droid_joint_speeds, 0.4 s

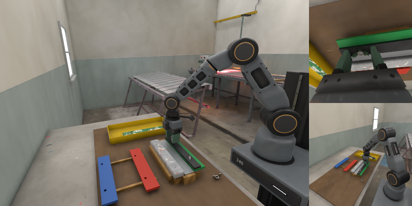R joints 35 26 109 0 45 -37, 413 -252 993, 0 0 -100, -3 100 0, 52. Torso joints 563. Base. Camera 746 401 1404, -33 -89 -30, -93 36 -3

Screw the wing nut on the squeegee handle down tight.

[0.00, 0.00, 0.00, 0.00, 0.00, -0.02, 0.88, 0.000, 0.000, 0.000, 0.000]
